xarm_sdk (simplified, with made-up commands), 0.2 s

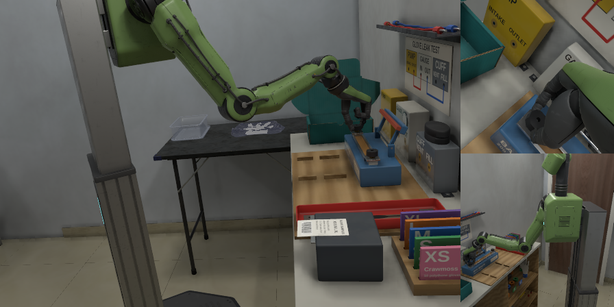R 617 -227 958, 0 0 -100, 98 -21 0, 10, tips 6 29 124, 18 64 125, 6 45 69, -10 41 61. Base. Camera -188 -1217 1317, 34 89 -31, 91 -39 -12
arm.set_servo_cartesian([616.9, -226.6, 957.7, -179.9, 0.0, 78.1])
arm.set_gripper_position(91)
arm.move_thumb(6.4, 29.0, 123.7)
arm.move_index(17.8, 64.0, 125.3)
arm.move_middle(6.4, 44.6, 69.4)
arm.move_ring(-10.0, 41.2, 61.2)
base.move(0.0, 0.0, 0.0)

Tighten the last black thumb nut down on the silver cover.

arm.set_servo_cartesian([615.9, -228.8, 958.4, -179.9, 0.0, 77.7])
arm.set_gripper_position(0)
arm.move_thumb(16.8, 35.6, 122.2)
arm.move_index(15.9, 57.9, 123.8)
arm.move_middle(6.4, 44.6, 68.6)
arm.move_ring(-10.0, 41.2, 61.3)
